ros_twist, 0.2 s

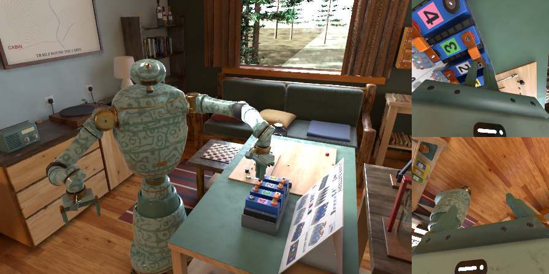R 374 -430 47, -9 0 -100, 0 -100 0, 110. L 634 271 155, -1 -1 -100, -100 3 1, 16. Base. Camera 1403 -418 802, -80 44 -41, 49 87 -2

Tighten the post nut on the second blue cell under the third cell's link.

right_twist: {linear: {x: 0.000, y: 0.000, z: 0.000}, angular: {x: 0.00, y: 0.00, z: 0.00}}
right_gripper: {position: 0.110}
left_twist: {linear: {x: 0.000, y: -0.002, z: -0.038}, angular: {x: 0.01, y: 0.00, z: 0.83}}
left_gripper: {position: 0.016}
cmd_vel: {linear: {x: 0.000, y: 0.000}, angular: {z: 0.00}}
